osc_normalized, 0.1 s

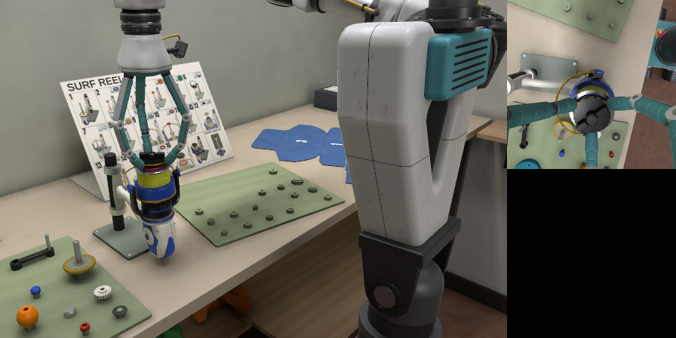R 401 154 205, 0 1 -100, -93 37 0, 38, tips 0 -25 199, 22 13 199, -22 13 199. Camera -204 550 486, 63 -67 -39, -73 -69 1

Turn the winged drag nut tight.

[0.001, -0.002, -0.001, 0.000, 0.001, -0.321, 0.73, 0.000, 0.000, 0.000, 0.000, 0.000, 0.000, 0.000, 0.000, 0.000]
